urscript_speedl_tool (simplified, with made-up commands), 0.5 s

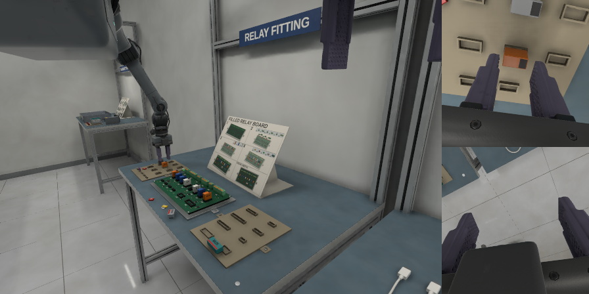R 146 -19 228, 0 100 0, 34 0 -94, 94. L -319 387 1181, 0 100 0, 82 0 57, 37. Base. Camera 443, -1 28 96, 100 4 0

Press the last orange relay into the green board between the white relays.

right: speedl(in_tool([0.000, 0.000, 0.000, 0.00, 0.00, 0.00]), a=5)
right: rq_move(0)
left: speedl(in_tool([0.001, -0.001, 0.035, 0.00, 0.00, 0.00]), a=5)
left: rq_move(155)
set_base([0.000, 0.000, 0.000])
